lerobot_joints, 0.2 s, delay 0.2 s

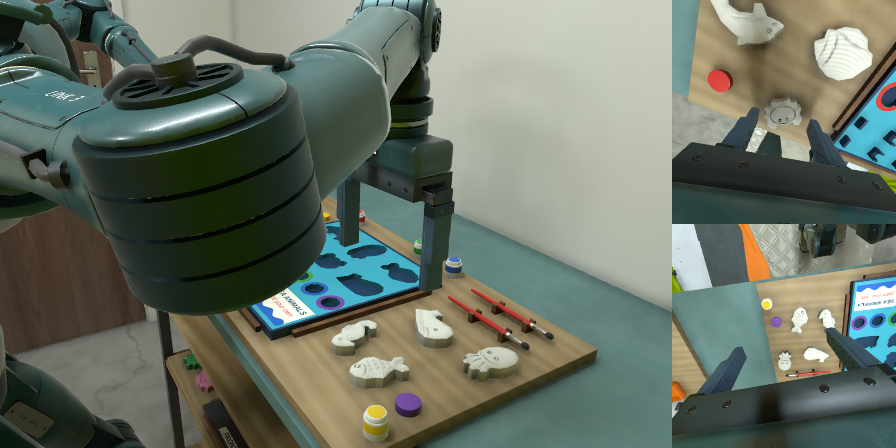R joints 115 86 -104 123 -82 99 -143, 337 -373 200, 0 0 -100, 0 100 0, 110. L joints 106 43 -126 125 86 -63 85, 354 174 55, 0 0 -100, 11 -99 0, 66. Torso joints 390. Base. Camera 3 -742 431, 55 75 -38, 81 -59 1
{"right_j1.pos": 115.4, "right_j2.pos": 85.9, "right_j3.pos": -103.7, "right_j4.pos": 122.8, "right_j5.pos": -82.1, "right_j6.pos": 98.8, "right_j7.pos": -142.7, "right_grip.pos": 100, "left_j1.pos": 106.4, "left_j2.pos": 43.3, "left_j3.pos": -126.2, "left_j4.pos": 124.5, "left_j5.pos": 85.8, "left_j6.pos": -63.1, "left_j7.pos": 85.0, "left_grip.pos": 60, "t1.pos": 390.2, "forward.pos": 0.0, "left.pos": 0.0, "turn_left.pos": 0.0}

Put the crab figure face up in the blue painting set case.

{"right_j1.pos": 115.3, "right_j2.pos": 85.9, "right_j3.pos": -103.7, "right_j4.pos": 122.8, "right_j5.pos": -82.2, "right_j6.pos": 98.7, "right_j7.pos": -142.7, "right_grip.pos": 100, "left_j1.pos": 101.5, "left_j2.pos": 44.1, "left_j3.pos": -124.0, "left_j4.pos": 123.6, "left_j5.pos": 82.3, "left_j6.pos": -64.0, "left_j7.pos": 85.3, "left_grip.pos": 43, "t1.pos": 390.8, "forward.pos": -0.2, "left.pos": -0.1, "turn_left.pos": 0.0}
